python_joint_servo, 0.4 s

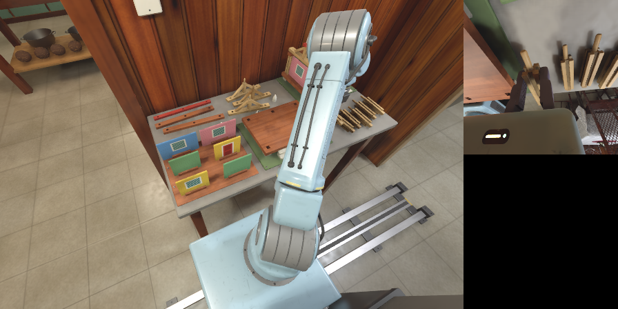R joints 39 44 -23 87 4 62 94, 410 -457 53, 1 1 -100, 1 -100 -1, 21. Torso joints 422. Base. Camera 6 154 611, 53 -24 -81, -42 -91 0
arm.servo_j([0.677, 0.769, -0.399, 1.520, 0.068, 1.088, 1.643])
arm.gripper.move(0.021)
torso.move(0.422)
base.move(0.000, 0.000, 0.000)

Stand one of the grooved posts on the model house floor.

arm.servo_j([0.743, 0.624, -0.254, 1.537, 0.093, 1.325, 1.387])
arm.gripper.move(0.000)
